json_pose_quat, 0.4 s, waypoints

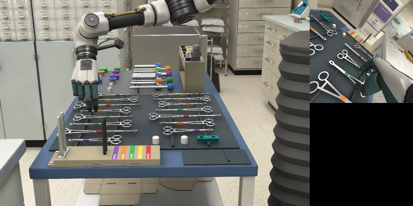R 354 -636 57, -1 0 -100, 82 57 0, 24, tips 15 27 125, 24 66 125, 6 66 126, -10 40 66, -22 39 59. Base. Camera 1236 104 426, -82 -49 -31, -51 86 -1
{"arm": {"position": [0.354, -0.636, 0.057], "rotation": [0.004, -0.463, -0.886, 0.000], "gripper": 0.024, "thumb": [0.015, 0.027, 0.125], "index": [0.024, 0.066, 0.125], "middle": [0.006, 0.066, 0.126], "ring": [-0.010, 0.040, 0.066], "little": [-0.022, 0.039, 0.059]}, "base": [0.000, 0.000, 0.000]}

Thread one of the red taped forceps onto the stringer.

{"arm": {"position": [0.354, -0.636, 0.058], "thumb": [0.015, 0.027, 0.124], "index": [0.024, 0.066, 0.126], "middle": [0.006, 0.067, 0.126], "little": [-0.021, 0.039, 0.060]}, "base": [-0.064, -0.035, -0.003]}
